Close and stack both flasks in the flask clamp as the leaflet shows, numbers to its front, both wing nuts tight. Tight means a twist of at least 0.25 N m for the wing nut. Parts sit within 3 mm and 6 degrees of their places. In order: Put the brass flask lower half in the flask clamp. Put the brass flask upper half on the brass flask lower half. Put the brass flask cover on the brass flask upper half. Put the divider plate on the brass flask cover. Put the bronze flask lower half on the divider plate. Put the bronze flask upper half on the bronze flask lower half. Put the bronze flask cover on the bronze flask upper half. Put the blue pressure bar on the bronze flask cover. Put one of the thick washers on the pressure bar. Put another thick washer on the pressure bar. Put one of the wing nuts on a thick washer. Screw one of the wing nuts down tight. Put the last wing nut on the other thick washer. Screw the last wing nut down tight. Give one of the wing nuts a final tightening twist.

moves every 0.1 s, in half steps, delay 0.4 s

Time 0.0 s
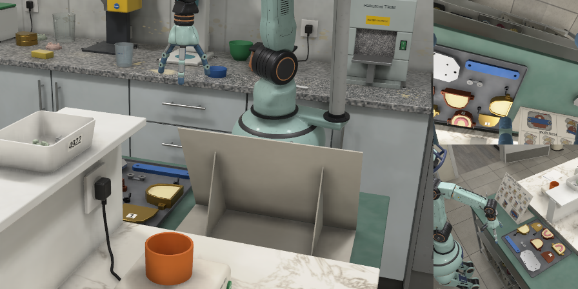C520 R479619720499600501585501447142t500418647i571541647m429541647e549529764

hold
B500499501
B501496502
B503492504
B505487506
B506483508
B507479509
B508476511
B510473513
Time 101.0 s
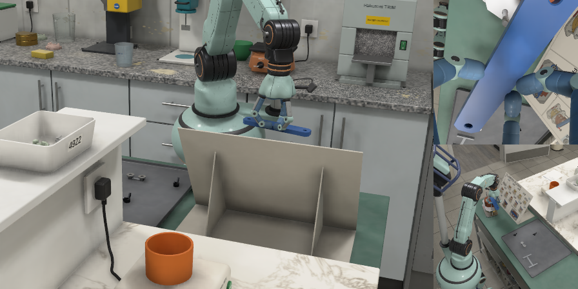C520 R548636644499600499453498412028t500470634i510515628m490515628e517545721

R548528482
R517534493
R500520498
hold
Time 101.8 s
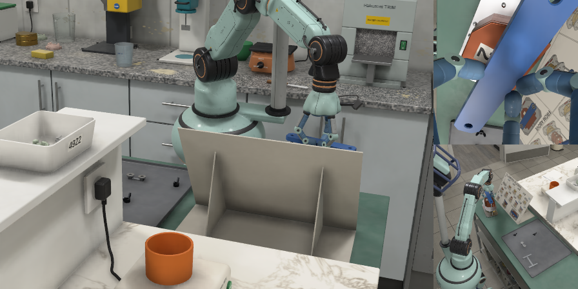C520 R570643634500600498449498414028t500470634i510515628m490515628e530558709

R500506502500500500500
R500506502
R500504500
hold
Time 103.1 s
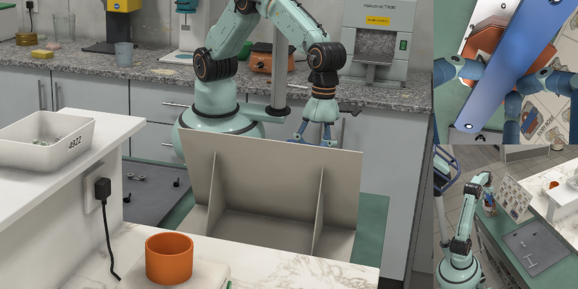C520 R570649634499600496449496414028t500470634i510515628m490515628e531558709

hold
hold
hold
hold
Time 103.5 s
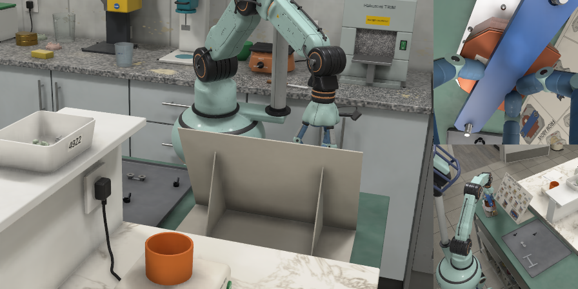C520 R570650634499600496449496414029t500469634i510515628m490515628e531559708

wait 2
Rt500516491i498490495m501490495
Rt500514493i501491497m499491498
R500502500t500507497i500497499m500497499
R500500500t500501500i499500500m501500500
R500498500t500498503i502501500m498501500
R500496500t500497504i503501500m496501500
R500496500t500499502i502500500m498500500
R500498500t500495505i503501500m497501500
R500498500t500491508i513506508m487506508
R500496500t500490508i516504510m484504510
Rt500491505i514502508m486502508
Rt500494501i509499503m492499503
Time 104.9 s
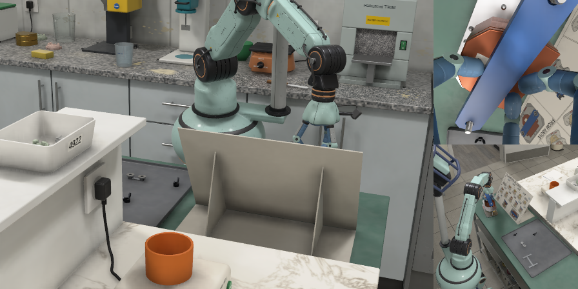C520 R570649634499600496449496414033t500467637i512516628m487516628e531558709

Rm496499501
Rt500496499m497500501
Rt500495500
R500494500t500497500
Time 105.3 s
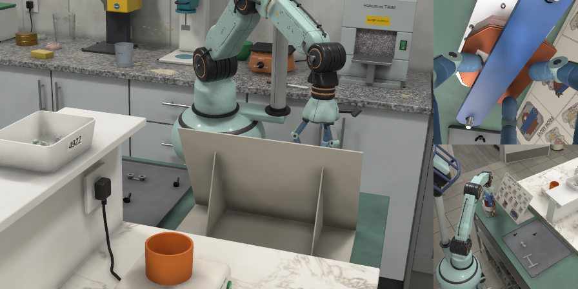C520 R570648634499600496448496414054t500463643i528519638m472519637e531558709

R500472500502500500500m499500500
R489448502504498499500t500501499m500499499
R470434507506496499500t500503498
R443444513504492499500t500505496i500499500m501499500
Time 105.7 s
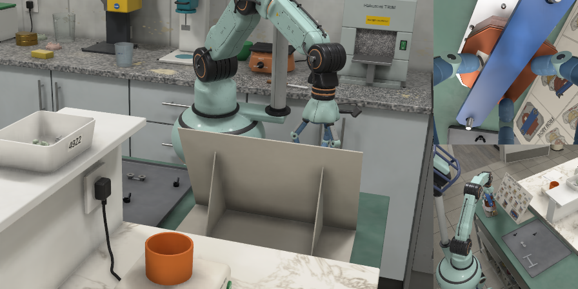C520 R570648634499600496448496414059t500461641i531518638m469519638e531558709

R418472519502488500500t500506497i496497498m504498499
R403494524502486500500t500502498i499499498m501499498
R398500526500486500500t500502500i497498499m503498499
R398502526500486500500t500506498i492495497m508495496
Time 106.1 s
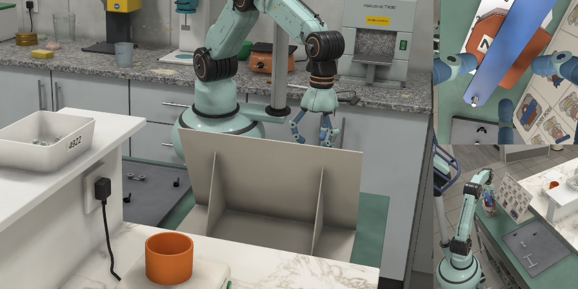C520 R566637636500600499450499413058t500462640i531518638m469518638e526553712

R398504528500486502500t500501497i500500498m500500498
R398508526502484502500t500501498i500500499m500500499
R399512524502484502500t500498499i503502499m497502499
R401516524500486502500t500500499i501501498m499501498
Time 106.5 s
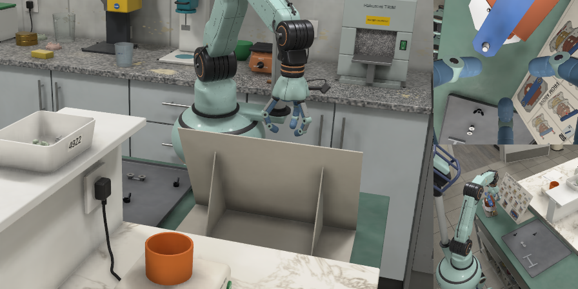C520 R545635641501600499460500409050t500466637i528516636m472516636e515545720

R402518526500486502500
R400522526500486500500t500501499i499500500m501500500
R403524524500486500500t500505496i494497497m506496497
R403526522502486502500t500501499i497498499m503498499
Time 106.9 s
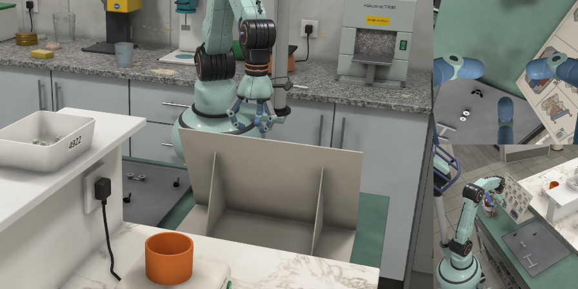C520 R523637647500600500471500404047t500468635i527516634m473516634e506540727

R405530523502486502500t500504498i493496497m507496497
R403534524500486502500t500498501i500500501m500500501
R405532525500486502500t500502499i495497498m505497498
R405534525500486502500i497498499m503498499
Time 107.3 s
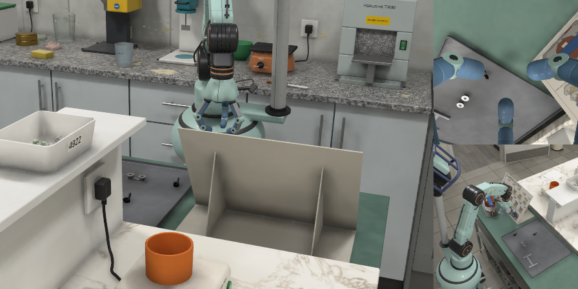C520 R502642653501600499481500402041t500471632i524514632m476514632e500538730

R405536523500484502500t500502500i499499500m501500500
R409542523500484502500t500501501i503502502m497502502
R413550522500484502500
R422564519500484502500t500502501i502501502m498501502
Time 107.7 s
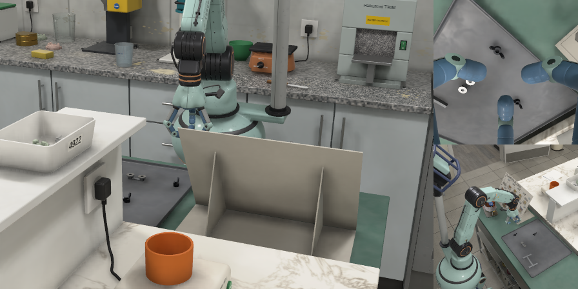C520 R481649659500600500492500400035t500471632i521512630m479512630e494539730

R437576514500484502500
R456576511500484502500t500502500i498499500m502499500
R477564506500488502500t500501500i499499500m501499500
R491542503500494502500
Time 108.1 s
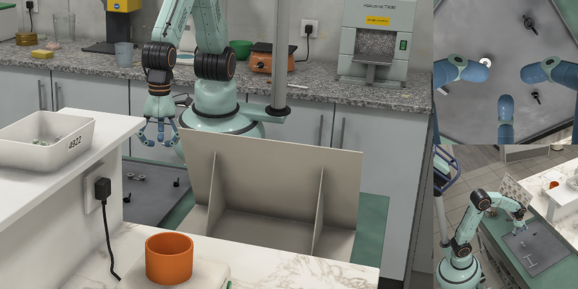C520 R461659664500600500505500400036t500473632i522513632m478513632e486543726

R498520502
R500504500
hold
hold
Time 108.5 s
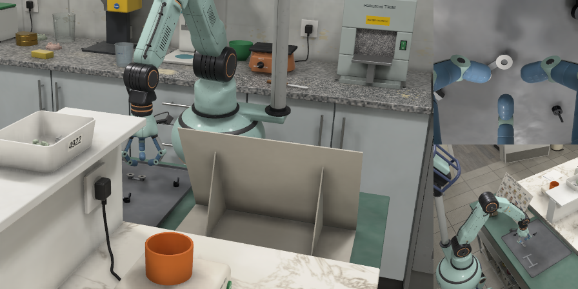C520 R453674667500600500515500401034t500475632i521512633m479512633e480549719

R500514500
R500528500
R500532500
R500530500
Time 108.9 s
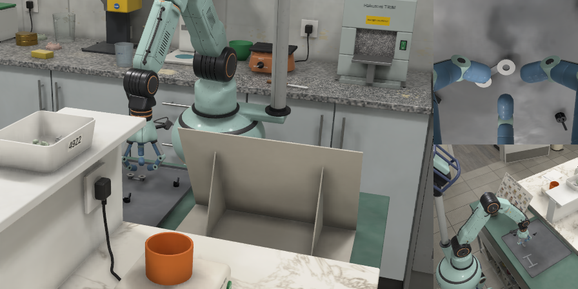C520 R453676667500600500515500401034t500475633i522512633m478512633e480549719

R502518500
hold
R500500500
Rt500504500i496498500m504498500
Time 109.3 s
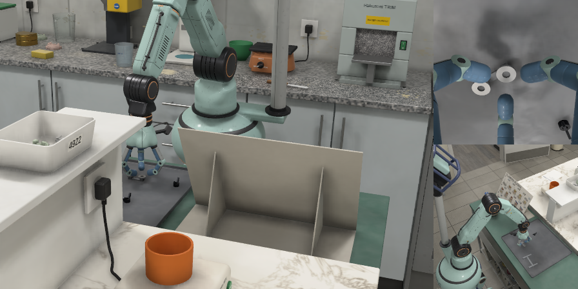C520 R453681667500600500515500401034t500475633i522512633m478512633e478552715

hold
Rt500504500i496498500m504498500
Rt500503500i496498500m504498500
Rt500503500i496498500m504498500
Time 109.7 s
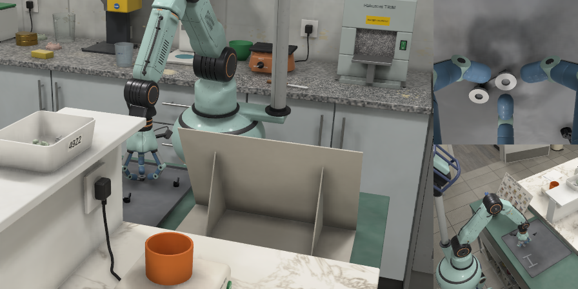C520 R453683667500600500515500401032t500476633i521512633m479512633e478553715

Rt500504500i496498500m504497500
Rt500504500i496497500m504497500
Rt500504500i496497500m504497500
Rt500500499i499499499m502499499
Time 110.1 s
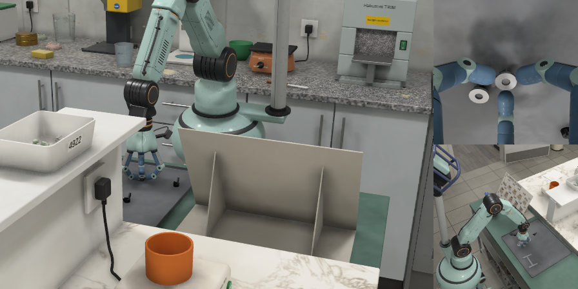C520 R453683667500600500515500401021t500481633i516509633m484509633e478553715

Rt500502497i496498496m504498496
Ri495497496m505497496
Ri496498497m504498497
Rt500503499
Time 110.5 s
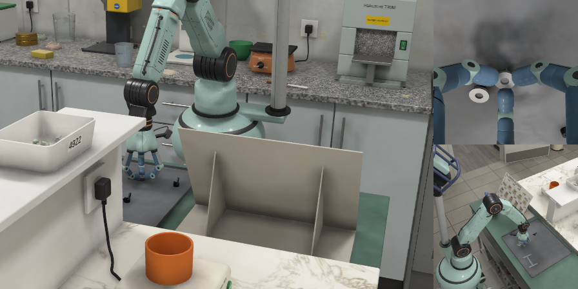C520 R453682667500600500515500401016t500483633i514508634m486508634e478552715

hold
Ri496498498
R500500500
R500490500
R500478500
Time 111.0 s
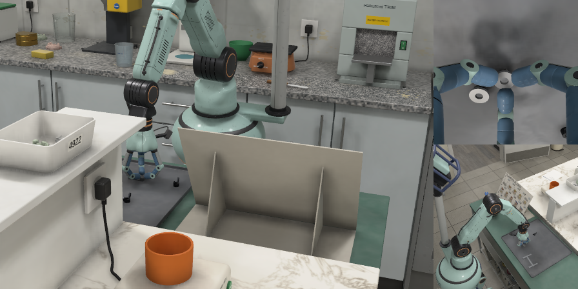C520 R453682667500600500515500401016t500483632i513507632m487507632e478552715

R504458499
R511440496
R530426491
R549418486
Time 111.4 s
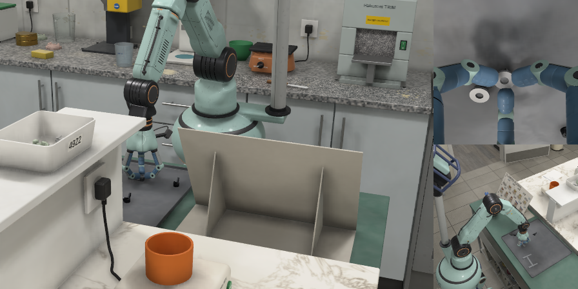C520 R453681667500600500515500401016t500483632i513508632m487508632e479551716

R568424481
R581432477
R587446476
R591456475
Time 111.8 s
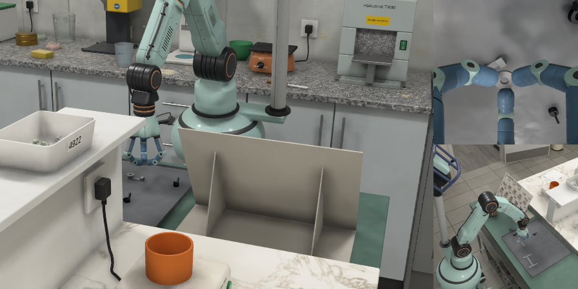C520 R456669666499600500515500401016t500483632i513508632m487508632e483546722

R596460473500498498500
R596462471m503497497
R596464471
R598466474
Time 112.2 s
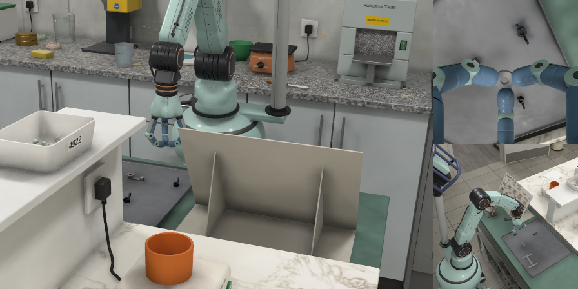C520 R475653660499600500515500401016t500483632i513508632m487508632e493540729

R598466472
R598470472
R600472472
R600476472
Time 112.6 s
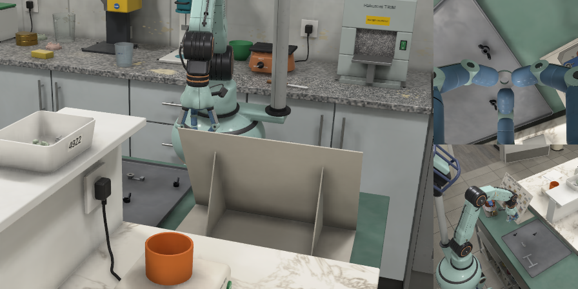C520 R496645653499600499516500401016t500483632i513508632m487507632e500539729

R600480470
R604484471
R604488471500500498500
R602492472
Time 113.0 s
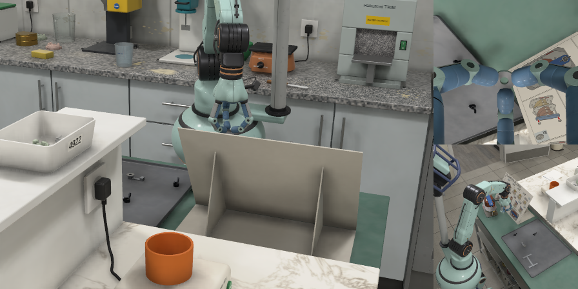C520 R517638647499600499515500401016t500483632i513508632m487507632e507541725

R604496471
R602500470
R604502471
R602502470
